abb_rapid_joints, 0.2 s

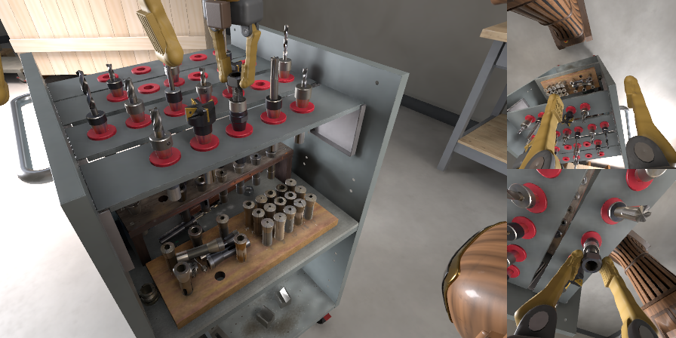R joints 109 2 73 42 -66 -93 -72, 599 -60 456, -1 0 -100, -94 -34 1, 29. L joints 155 32 49 102 -39 -87 48, 391 184 584, -3 0 -100, 0 100 0, 100. Torso joints 378. Camera 152 210 654, 65 -44 -62, -57 -82 -2
T_ROB_R: MoveAbsJ [109.0,2.1,73.1,42.3,-65.8,-93.1,-71.9], vmax, fine, tool0;
T_ROB_R: g_MoveTo 29.3;
T_ROB_L: MoveAbsJ [155.1,32.1,49.3,101.7,-39.2,-86.6,47.6], vmax, fine, tool0;
T_ROB_L: g_MoveTo 100.0;
Set_torso [378.1];

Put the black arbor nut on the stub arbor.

T_ROB_R: MoveAbsJ [108.0,4.2,75.0,42.2,-63.3,-92.2,-73.4], vmax, fine, tool0;
T_ROB_R: g_MoveTo 0.0;
